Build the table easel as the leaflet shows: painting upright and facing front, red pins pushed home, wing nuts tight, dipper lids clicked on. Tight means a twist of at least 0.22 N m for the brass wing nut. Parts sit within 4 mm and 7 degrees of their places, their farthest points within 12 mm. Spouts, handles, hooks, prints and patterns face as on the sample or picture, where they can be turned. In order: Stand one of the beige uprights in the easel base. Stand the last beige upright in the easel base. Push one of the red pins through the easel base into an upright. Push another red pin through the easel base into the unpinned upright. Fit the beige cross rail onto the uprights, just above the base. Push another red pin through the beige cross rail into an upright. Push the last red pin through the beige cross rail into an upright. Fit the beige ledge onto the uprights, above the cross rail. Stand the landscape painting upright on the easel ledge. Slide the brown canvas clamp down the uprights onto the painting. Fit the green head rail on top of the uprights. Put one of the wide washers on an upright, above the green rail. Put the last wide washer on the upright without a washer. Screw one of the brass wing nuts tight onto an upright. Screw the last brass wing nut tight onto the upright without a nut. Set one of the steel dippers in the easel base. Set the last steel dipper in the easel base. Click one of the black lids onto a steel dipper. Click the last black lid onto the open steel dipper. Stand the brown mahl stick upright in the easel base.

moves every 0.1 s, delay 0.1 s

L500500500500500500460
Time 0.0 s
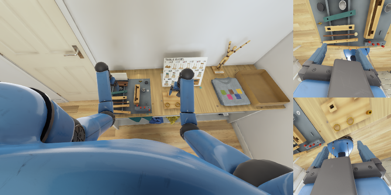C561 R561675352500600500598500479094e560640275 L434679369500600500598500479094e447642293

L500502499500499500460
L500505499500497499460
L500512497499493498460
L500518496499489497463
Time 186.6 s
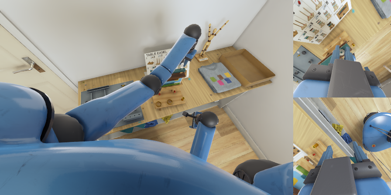C561 R581677301508597524478525406066e553648216 L566630386513598516578500438019e508597319

L500502500
L499500500500499500500
hold
hold
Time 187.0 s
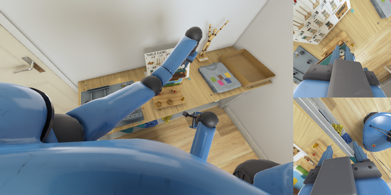C561 R581677301508597524478525406066e554648216 L567631385513598516579500439019e509597318

L500503499500501500500
L500506498
L500507498
L500507499
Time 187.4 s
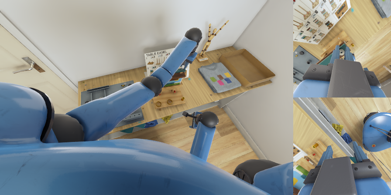C561 R581677301508597524478525406066e553648216 L567633384513598516579500438019e508598318

L500508500
L500508501
hold
hold
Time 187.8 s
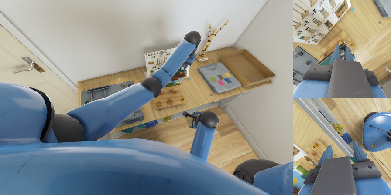C561 R581677301508597524478525406066e554648216 L567636384513598516578500438019e508600317

hold
L499500500500500500513
hold
hold
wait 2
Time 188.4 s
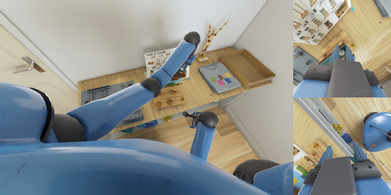C561 R581677301508597524478525406066e554648216 L567637385513598516578500438029e508600317

hold
L500496500
L500490500
L497482502
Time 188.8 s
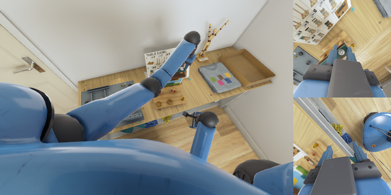C561 R581677301508597524478525406066e554648216 L567635385513598516579500438032e508600317

L491474505500500501500
L479480511499499501500
L465499518498499501500
L457516521498499502504
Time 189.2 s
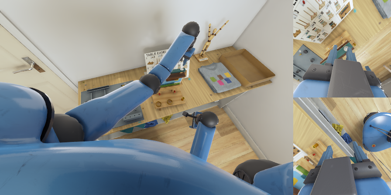C561 R581677301508597524478525406066e553648217 L560627388512598516579500439032e507597320

L455523519498499502500
L455523516498499502500
L455523512497499502500
L455524509497499502500
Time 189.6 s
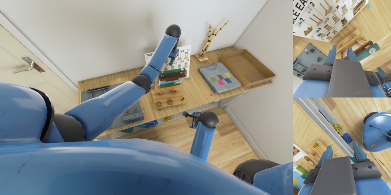C561 R581677301508597524478525406066e554648216 L543636395509599513580500440036e497603324

L454524507498499501500
L453524506498499501500
L453525505497500502500
L453525503497500502500
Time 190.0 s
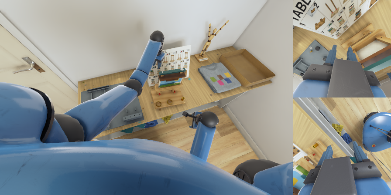C561 R581677301508597524478525406066e554648216 L520648399507599508581499441036e486611324

L454525503498499502500
L454525503498499502500
L454526504498499502500
L454526504
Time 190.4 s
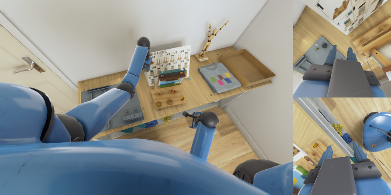C561 R581677301508597524478525406066e553648216 L499659401504600505581499442036e475617323

L454526504499499501500
L454526504498499502500
L454525504
L454526504499499501500
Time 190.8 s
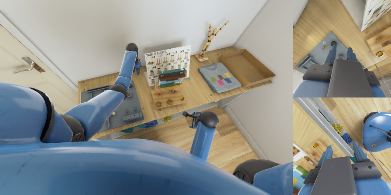C561 R581677301508597524478525406066e554648216 L479671403502600502582499443036e466620323

L455526503499499501500
L456524502
L459522502500499502500
L467517501
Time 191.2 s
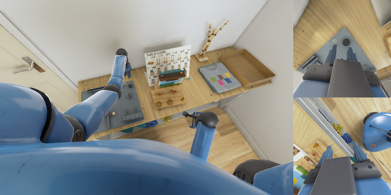C561 R581677301508597524478525406066e554648216 L459682404501600501583499444036e457621323

L479510501
L489505501500500500500
L496502500
hold
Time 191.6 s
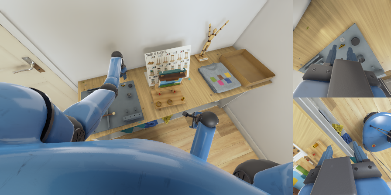C561 R581677301508597524478525406066e554648216 L451687404500600500583500444036e453620324

hold
hold
R500502500 L500501500
R500508500e500508500 L500508500e500508500
R500516500e500517500 L500516500e500517500
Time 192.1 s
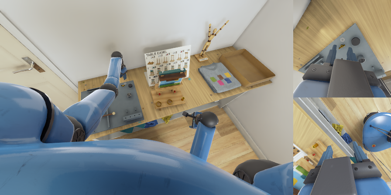C561 R581678301508597524478525406066e554648216 L451687404500600501583500444036e452620324

R500523500e500521499 L500523500e500521500
R500525500e499520498 L500524501e500520501
R500523499e500520499 L500522500e500520501
R500520499e500520500 L500520499e500520500
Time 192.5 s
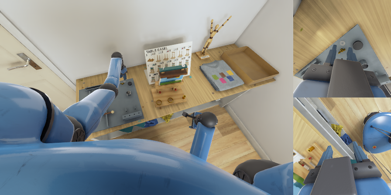C561 R581679301508597524478525406066e553647216 L451689404500600500583500444036e452619324

R500517500e500520501 L500518499e500520500
R500511500e501520503 L500511500e500520499
hold
hold
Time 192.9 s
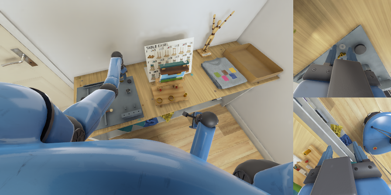C561 R581678301508597524478525406066e553648216 L451687404500600500583500444036e452620324

hold
hold
hold
L501506499
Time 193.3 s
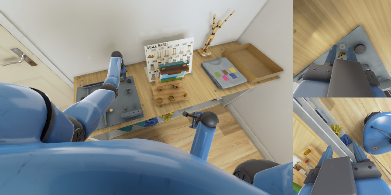C561 R581677301508597524478525406066e554649216 L451687404500600501583500444036e452620324

L501511499499500500500
L501512499
L501510500
L500508500
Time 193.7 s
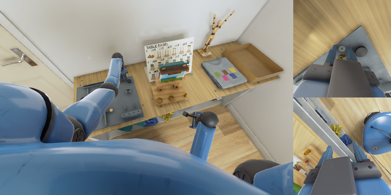C561 R581677301508597524478525406066e554648216 L451690404500600500583500444036e453619325

L500504500
hold
hold
L500502500500500500464
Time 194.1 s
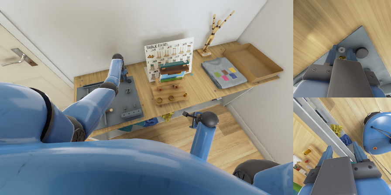C561 R581677302508597524478525406066e553649217 L451692404500600500583500444036e452618326

hold
hold
hold
hold
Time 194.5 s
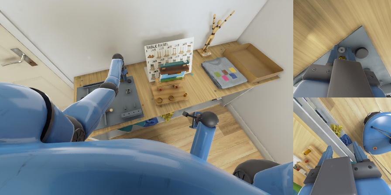C561 R581677302508597524478525406066e554649217 L451692404500600500583500444022e453619326

hold
L499501500
L499498500
L499494499
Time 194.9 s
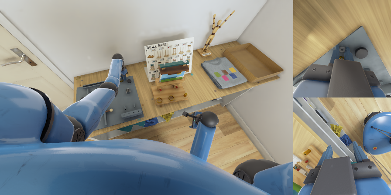C561 R581677301508597524478525406066e554648216 L451692404500600500583500444019e453619326

L500490499
L500490499
L500493500
hold
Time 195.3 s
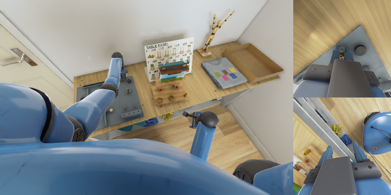C561 R581677301508597524478525406066e554648216 L451689404500600500583500444019e453620324

hold
hold
hold
R500497500 L500497500
R500492500e500492500 L500492500e500492501
